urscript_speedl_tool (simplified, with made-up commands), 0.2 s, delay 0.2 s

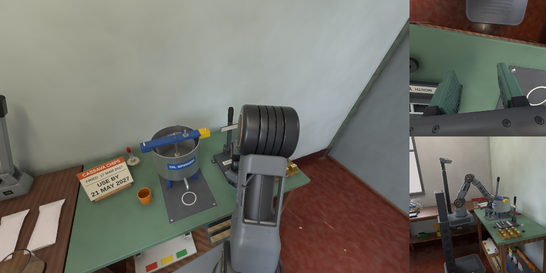R 142 646 426, 3 98 -22, -74 -12 -66, 52. Base. Head -27 40. Camera 749, 0 64 77, 100 0 0

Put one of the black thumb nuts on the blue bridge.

speedl(in_tool([0.005, -0.209, 0.048, 0.16, -0.33, 0.56]), a=5)
rq_move(113)
set_base([0.000, 0.000, 0.00])
set_head([0.00, 0.00])
